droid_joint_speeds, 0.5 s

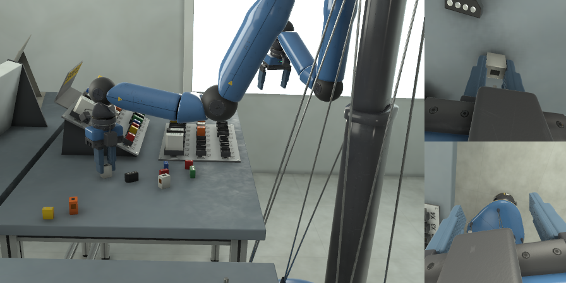R joints 31 -5 130 0 -113 4, 364 -384 143, 17 -10 -98, -57 -82 -2, 94. L joints 24 17 81 0 -98 137, 501 405 25, 0 0 -100, 32 95 0, 26. Torso joints 766. Base. Camera -440 1363 588, 49 -80 -34, -85 -53 4

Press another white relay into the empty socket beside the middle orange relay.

[0.00, 0.00, 0.00, 0.00, 0.00, 0.00, 0.00, -0.06, -0.33, 0.69, 0.00, -0.35, -0.10, 1.00, 0.000, 0.000, 0.000, 0.000]
